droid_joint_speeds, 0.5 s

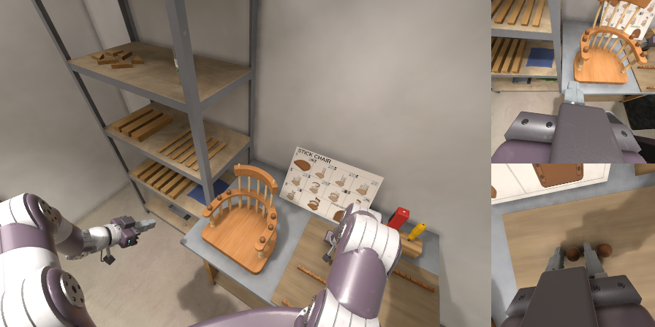R joints 44 72 45 46 -1 -9 1, 411 -521 810, 31 -29 -91, -69 -72 0, 41. L joints 28 39 36 86 -93 -54 21, 511 220 1073, 50 -65 -57, -81 -59 -3, 0. Torso joints 893. Base. Camera 24 -19 1773, 71 -16 -69, -22 -98 0

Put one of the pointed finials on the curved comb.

[0.00, 0.00, 0.00, 0.00, -0.06, -0.02, 0.05, 0.99, 0.00, 0.00, 0.00, 0.00, 0.00, 0.00, 0.00, 1.00, 0.000, 0.000, 0.000, 0.000]
